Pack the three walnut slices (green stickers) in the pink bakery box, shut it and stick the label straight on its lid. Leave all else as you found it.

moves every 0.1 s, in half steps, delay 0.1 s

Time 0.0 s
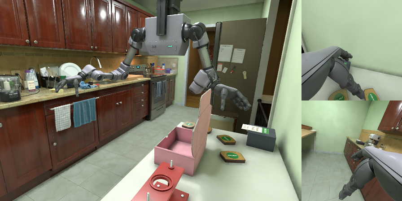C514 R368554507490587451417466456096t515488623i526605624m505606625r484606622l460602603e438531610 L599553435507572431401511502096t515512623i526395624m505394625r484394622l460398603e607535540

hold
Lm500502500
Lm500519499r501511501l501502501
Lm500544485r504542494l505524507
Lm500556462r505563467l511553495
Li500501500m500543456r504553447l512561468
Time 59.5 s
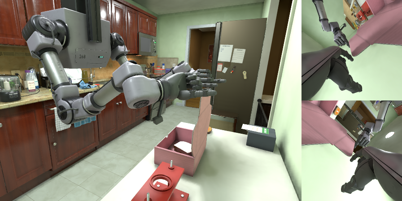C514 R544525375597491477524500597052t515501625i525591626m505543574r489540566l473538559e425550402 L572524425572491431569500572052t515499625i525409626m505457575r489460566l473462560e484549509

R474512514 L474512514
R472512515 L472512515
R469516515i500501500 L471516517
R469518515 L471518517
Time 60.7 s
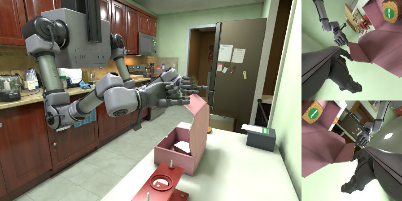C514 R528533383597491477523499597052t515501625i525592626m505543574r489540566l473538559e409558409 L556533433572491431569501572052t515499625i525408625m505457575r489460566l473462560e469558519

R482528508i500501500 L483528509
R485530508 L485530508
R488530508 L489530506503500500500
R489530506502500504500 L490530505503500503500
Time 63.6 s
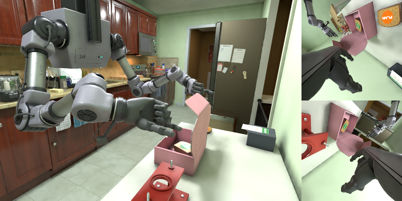C514 R515545351589518459539514591052t515501625i525592626m505543574r489540566l473538559e397553388 L576545462583518447555486582052t515499625i525408625m505457575r489460566l473462560e480552539

R545512487 L534512469
R560512485 L548512457
R560516485 L548516454
R563520488 L545520452
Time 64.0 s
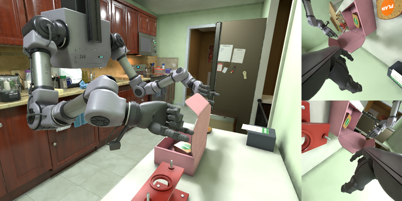C514 R527548348589518459539514591052t515501625i525592626m505543574r489540566l473538559e410551390 L585548454583518447555486582052t515499625i525408625m505457575r489460566l473462560e486550527

R569520490500498500500 L545520446500502500500
R571520495 L543518445
R564518499 L536518446500502500500
R541512508 L514512461
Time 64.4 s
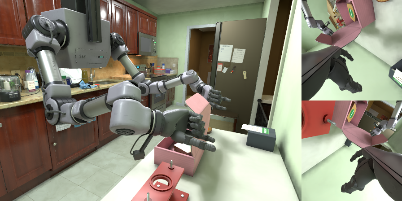C514 R542552347590518460538514591052t515501625i525592626m505543574r489540566l473538559e425545391 L594552441582517446557486581052t515499625i525408625m505457575r489460566l473462560e493544514

R515504516 L494504480
R491504519 L480504498501500501500
R479502516 L476504508
R476504514 L476504511
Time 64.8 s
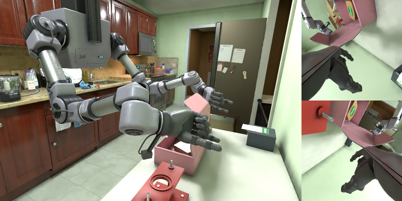C514 R542553350590518460538514591052t515501625i525592626m505543574r489540566l473538559e425547394 L591553440582518446557485581052t515499625i525408626m505457575r489460566l473462560e491546513

R476506511500502500500 L475506512500496500500
R476508511500506500500 L476506514500494500500
R475508512500510500500 L476508514500490500500
R476504514500516500500 L476506514500484500500
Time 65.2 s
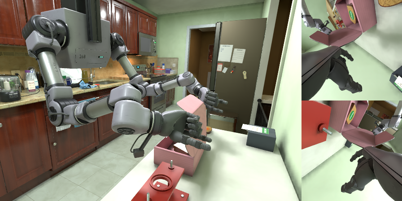C514 R537554352588518456542514590052t515501625i525591626m505543574r489540566l473538559e420551397 L586554443584518449553485583052t515499625i525408626m505457575r489460566l473462560e485550516

R478502512500522500500 L478504512500476500500
R483500512500526500500i500501499 L482500508499472499500
R489498509500526500500 L485498505499474499500
R495498506500518497500 L492498503500482500500
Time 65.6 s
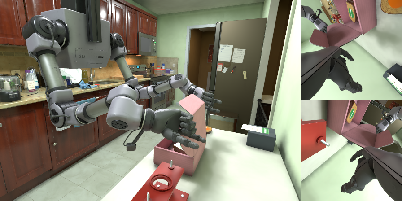C514 R532554353581519444554515583052t515501625i525591626m505543574r489540566l473538559e417554404 L583554446591518462541485590051t515499625i525409626m505457575r489460566l473462560e477554514

R499500504
R503500503500504500500i500501500 L500500497
hold
hold
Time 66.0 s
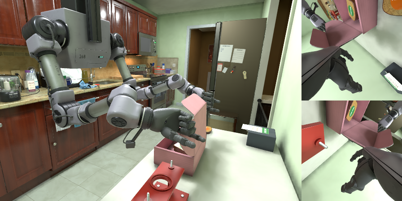C514 R532554353578518440558515580052t515501625i525592625m505543574r489540566l473538559e417556409 L583554446592518467536485592051t515499625i525409626m505457575r489460566l473462560e473555512

R491506522500504500500
R483510542
R488512554
R499506554500500500500 L497500497
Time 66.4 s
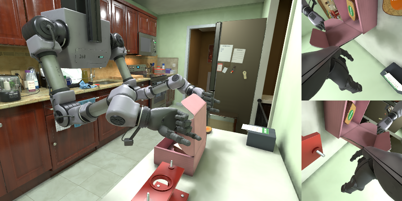C514 R529555359578518440559515580052t515501625i525592625m505543574r489540566l473538559e416557414 L582554446592518467536485592052t515499625i525409626m505457575r489460566l473462560e473555512

R506502541500498500500 L486504498499496499500
R507502525499496499500i500501501 L470508497
R502500513 L456510486500496500500
R502500507 L451506476500498500500
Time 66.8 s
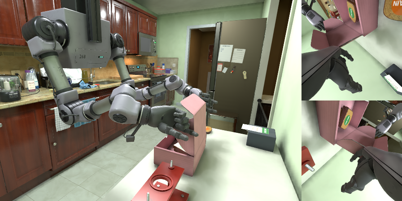C514 R530556367579518441557515581052t515501625i524591626m505543574r489540566l473538559e416558422 L578555446593518468535485593052t515499625i525409626m505457575r489460566l473462560e470556511

R503500506 L458504472500502500500
Ri500502499 L471502470500506500500
R503500506 L485500481
R501500499 L497500494i500497500
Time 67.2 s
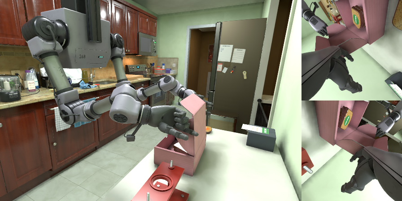C514 R530556367579517441557515581051t515501625i524591626m505543574r489540566l473538559e416558423 L570556440592518466537485592051t515499625i524410626m505457575r489460566l473462560e462558505

R497500483501504501500 L510500512500496500500
R494500465501506501500 L525498523500494500500i500497500
R500498453i500502499 L538498527i500498500
R505498447499504499500 L546498524500496500500
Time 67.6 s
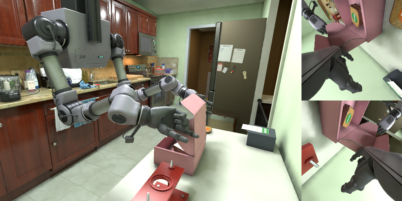C514 R530556362577518439559515580053t515501625i525593626m505543574r489540566l473538559e416558420 L574556443593518468535485593052t515499625i525407626m505457575r489460566l473462560e463558507

R514502458 L544502511
R522504474i500499500 L535504497i500501500
R517502488i500498501 L520502494i500502500
hold
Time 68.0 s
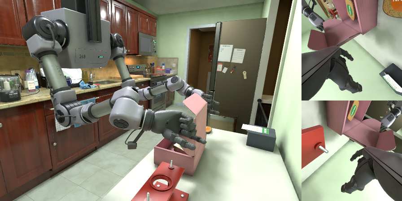C514 R533556354577517438560515579053t515501625i525593625m505543574r489540566l473538559e419556411 L583556445593518469534485593052t515499625i525407626m505457575r489460566l473462560e472555509

hold
hold
R500500500
hold
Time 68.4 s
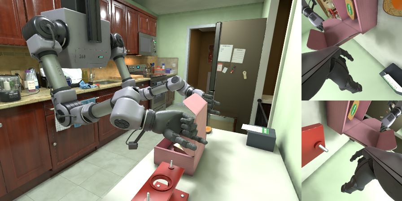C514 R533556354577518438560515579052t515501625i525592626m505543574r489540566l473538559e419556411 L582556445593518469534485593052t515499625i525408626m505457575r489460566l473462560e472555509

hold
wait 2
R502500518500498500500 L483500489
R506498538 L467498477
R507500548501494501500 L462500470500504500500
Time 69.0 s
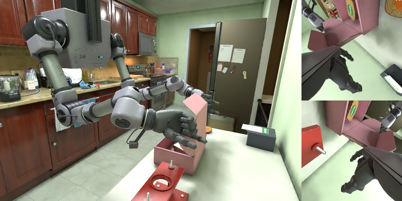C514 R534556357577517439559515579052t515501625i525592626m505543574r489540566l473538559e419556412 L580556443593518469534485593052t515499625i525408626m505457575r489460566l473462560e471556508

R510502548501490501500 L466500466500508500500
R515502531501484501500 L482502470501516501500
R516502515500480503500 L498502479502520504500
R512500505500486503500 L504502487500514503500
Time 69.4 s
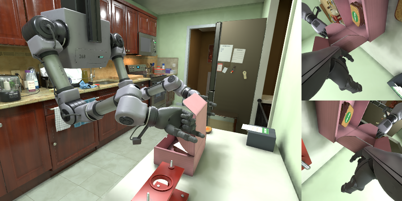C514 R537556365583519448550515586050t515501625i524588627m505543574r489540566l473538559e421555415 L575556436589519459544485589050t515499625i524412627m505457575r489460566l473462560e469555505

R506502503i501505499 Li500495499
Ri501506499 Li501494499
R502502504501500499500i501507498 L497502497500500500500i501493498
Ri501508498 Li501492498
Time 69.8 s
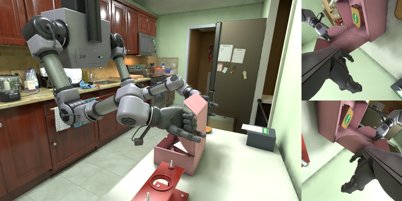C514 R537556365585520451547516587050t515501625i524588626m505543574r489540566l473538559e421555413 L575556436588519457546485587049t515499625i524413627m505457575r489460566l473462560e470555506

Ri501508498 Li501491498
Ri501509498 Li501490498
R499502504i501510498 L494502497i501490498
R490504510 L485504502i501489498
R479508516i501510498 L475508507i501489498
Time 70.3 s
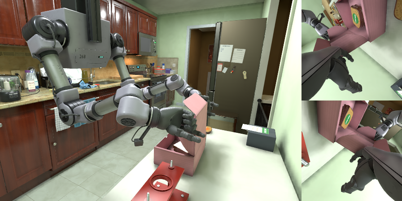C514 R537556365585519451546515587051t515501625i524589626m505543574r489540566l473538559e421555413 L575556436588519456547484587050t515499625i524412626m505457575r489460566l473462560e471555506

R474512519i501510498 L468512511i501489498
R472514521501502501500i501511498 L468514511i501489498
R472516521502502504500 L466516510502498504500i501489498
R474516522500500506500i501511498 L468518508506500505500i501488497
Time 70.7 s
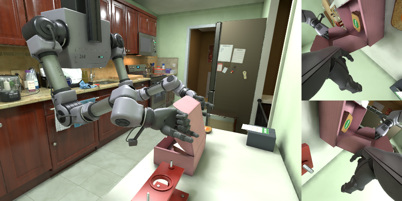C514 R531558368585520451547516587051t515501625i524590626m505543574r489540566l473538559e415558417 L569558439588519457547484587051t515499625i524410626m505457575r489460566l473462560e464558509

R478516521496492510500 L472518507510508504500
R485516519493484516500 L476516502514514502500
R496514516492478514500i501511498 L486512495518522501500i501487497
R505510513491472513500 L491510489517530499500
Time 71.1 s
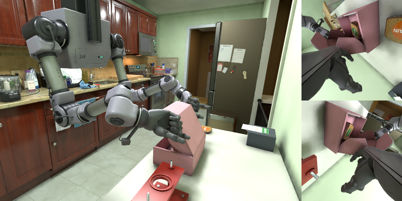C514 R527561372587525458537524590051t515501625i524590626m505543574r489540566l473538559e414558414 L564561441584525451554477581051t515499625i524410626m505457575r489460566l473462560e465558511

R509508511492468512500i501512498 L494508486514532499500
R509508511492468512500 L494508486514532499500i501486497
R509508511492470512500i502514497 L495510485516530501500
R509508511492470512500 L497508486516530501500i501485497
